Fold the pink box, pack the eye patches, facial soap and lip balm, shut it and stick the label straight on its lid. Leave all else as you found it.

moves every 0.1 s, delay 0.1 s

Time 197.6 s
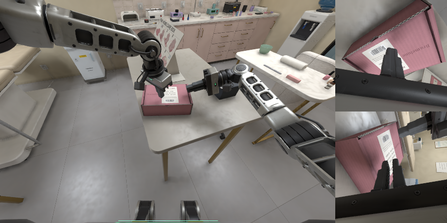C549 R521585357406534497466406499008e588574288 L493587348513598518427497569000e427511303 E500549

hold
hold
R500501500
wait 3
R510486498500500500540 L486486496500500500540
R521471496500500500540 L471471493500500500540
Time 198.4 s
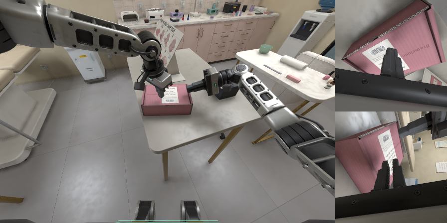C549 R522585356406534496466406499008e588574288 L493587347513598517427497569000e427511303 E500549

R524464495500500500540 L465465491500500500540
R523466496500500500516 L466466490500500500526
R524467496 L467467491
R522469496 L470469492
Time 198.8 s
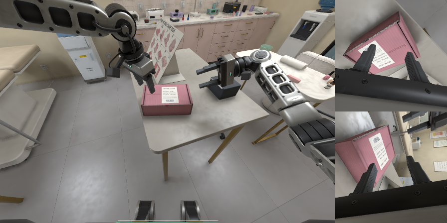C549 R532570355406534497466406499060e594569287 L478572343513597518427497569060e413504295 E500549

R514480498 L481481495
hold
hold
hold
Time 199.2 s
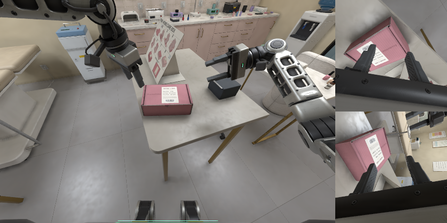C549 R537563354406534497466406499060e597565287 L471565342513597518427497569060e406502290 E500549

L500500500
hold
hold
hold
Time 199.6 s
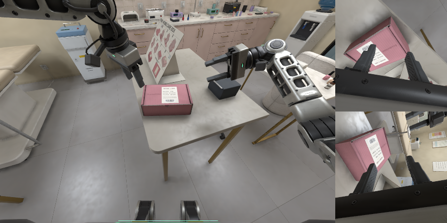C549 R537563354406534497466406499060e597565287 L471565342513598518427497569060e406502290 E500549

hold
hold
hold
hold
